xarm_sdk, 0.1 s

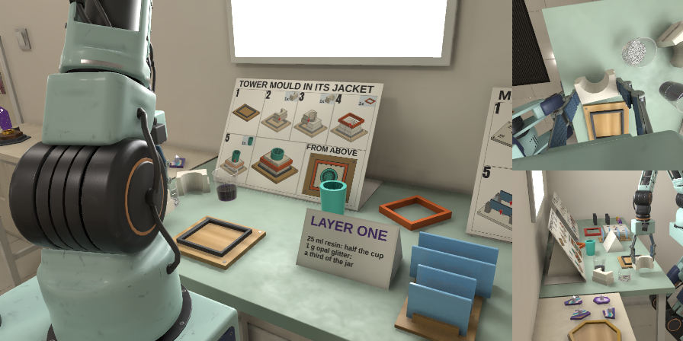R 357 305 877, 1 2 -100, 99 13 1, 79. Base. Camera -181 -325 1230, 78 51 -36, 53 -85 -6
arm.set_servo_cartesian([357.4, 305.5, 876.6, 179.5, -0.9, 97.6])
arm.set_gripper_position(488)
base.move(0.0, 0.0, 0.0)

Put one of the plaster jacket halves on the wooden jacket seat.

arm.set_servo_cartesian([361.4, 248.3, 883.6, 179.8, -0.5, 94.8])
arm.set_gripper_position(425)
